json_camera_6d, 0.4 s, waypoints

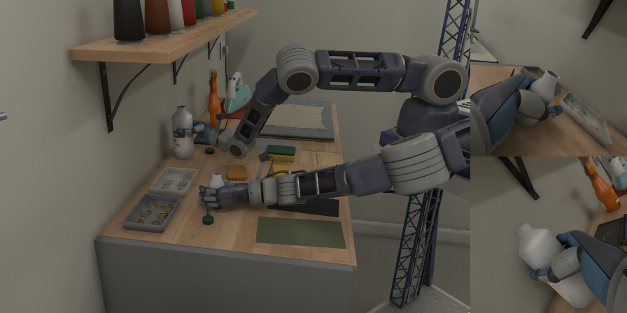R -178 -93 1311, -99 0 -13, -12 -40 91, 52, tips 14 8 105, 17 72 105, 3 72 105, -10 73 102. L -71 81 1060, -73 -11 68, 68 -29 68, 20, tips 13 -23 105, 18 -55 105, 3 -56 105, -10 -56 102. Camera 542, 0 -92 -40
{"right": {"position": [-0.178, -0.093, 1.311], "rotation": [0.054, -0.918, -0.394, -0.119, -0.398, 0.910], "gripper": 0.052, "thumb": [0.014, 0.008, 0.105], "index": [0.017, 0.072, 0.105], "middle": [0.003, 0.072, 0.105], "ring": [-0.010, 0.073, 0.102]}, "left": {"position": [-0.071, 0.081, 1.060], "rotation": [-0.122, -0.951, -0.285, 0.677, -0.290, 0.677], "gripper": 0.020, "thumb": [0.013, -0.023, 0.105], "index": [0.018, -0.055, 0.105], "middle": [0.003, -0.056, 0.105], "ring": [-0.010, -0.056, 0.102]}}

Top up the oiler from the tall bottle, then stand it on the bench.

{"right": {"position": [-0.178, -0.093, 1.311], "rotation": [0.054, -0.918, -0.393, -0.119, -0.397, 0.910], "gripper": 0.037, "thumb": [0.015, 0.041, 0.097], "index": [0.017, 0.052, 0.102], "middle": [0.003, 0.061, 0.103], "ring": [-0.011, 0.068, 0.102]}, "left": {"position": [-0.071, 0.081, 1.060], "rotation": [-0.122, -0.951, -0.285, 0.677, -0.290, 0.677], "gripper": 0.003, "thumb": [0.013, -0.024, 0.105], "index": [0.018, -0.037, 0.100], "middle": [0.004, -0.038, 0.099], "ring": [-0.010, -0.039, 0.097]}}
